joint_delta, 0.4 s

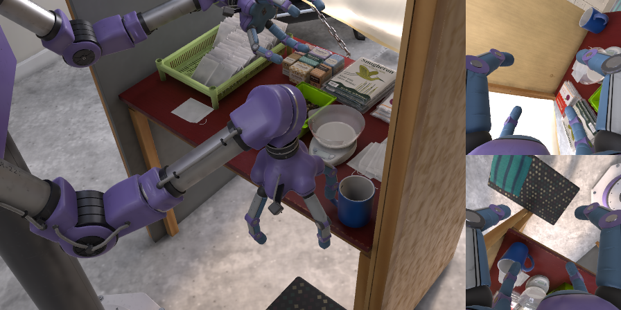R joints 23 -4 96 111 150 8, 604 -246 145, 10 -5 -99, -32 94 -8, 153, tips 0 -88 179, 85 0 179, 0 85 179, -85 0 179. L joints 24 19 78 110 -74 15, 758 199 279, 56 -81 -17, -78 -46 -42, 150, tips 0 89 179, 81 0 179, 0 -81 179, -81 0 179. Camera 414 -888 969, 9 71 -69, 97 -22 -10

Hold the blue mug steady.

R473478525552390422482t500512500i485500500m500485500r515500500 L531489464495386398470t500486500i482500500m500518500r518500500
